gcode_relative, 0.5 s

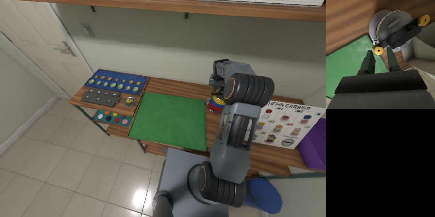R 634 -37 200, 14 -24 -96, -19 -96 22, 32. Base. Head 14 55. Camera 9 184 744, 55 14 -82, 25 -97 0

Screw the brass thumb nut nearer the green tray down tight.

G91 G1 X0.3 Y0.1 Z3.4 A3.0 B11.4 C44.4 S31.9
